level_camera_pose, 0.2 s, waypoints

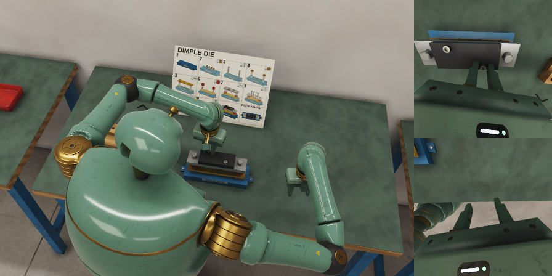R 314 1181 677, 0 100 0, 100 0 3, 49. L 12 1220 879, 0 100 -1, -93 0 37, 20. Base. Camera 1352, 0 79 61, 100 0 0
R579795419500600500600500503049 L503805470500600499407500537020 B500500500

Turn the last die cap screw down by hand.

L503805470500600499400500503020
